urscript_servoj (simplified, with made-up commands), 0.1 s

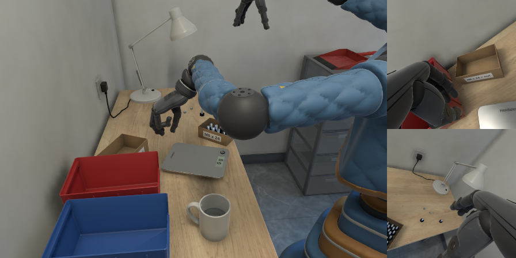R joints 116 11 -76 84 -108 98 -110, 551 4 1209, 0 0 -100, 100 0 0, 96, tips 17 -13 122, 29 106 124, 6 107 125, -18 107 121. L joints 86 59 -84 100 47 -89 91, 578 411 954, 1 0 -100, -64 -77 -1, 17, tips 17 -30 124, 25 -63 125, 6 -64 125, -13 -41 66. Torso joints 342. Camera 26 893 1384, 58 -63 -51, -75 -67 -2
right: servoj([2.0203, 0.1866, -1.3337, 1.4597, -1.8854, 1.7103, -1.9271])
right: rq_move(0)
right: set_thumb([0.017, -0.013, 0.122])
right: set_index([0.029, 0.106, 0.124])
right: set_middle([0.006, 0.107, 0.125])
right: set_ring([-0.018, 0.107, 0.121])
left: servoj([1.5090, 1.0269, -1.4635, 1.7398, 0.8272, -1.5603, 1.5923])
left: rq_move(211)
left: set_thumb([0.017, -0.030, 0.124])
left: set_index([0.025, -0.063, 0.125])
left: set_middle([0.006, -0.064, 0.125])
left: set_ring([-0.013, -0.041, 0.066])
set_torso([0.342])

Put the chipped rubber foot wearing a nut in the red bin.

right: servoj([2.0227, 0.1860, -1.3324, 1.4587, -1.8844, 1.7116, -1.9276])
left: servoj([1.5359, 0.9230, -1.5003, 1.7766, 0.8371, -1.6515, 1.7165])
left: set_middle([0.006, -0.063, 0.125])
left: set_ring([-0.013, -0.041, 0.065])
set_torso([0.341])
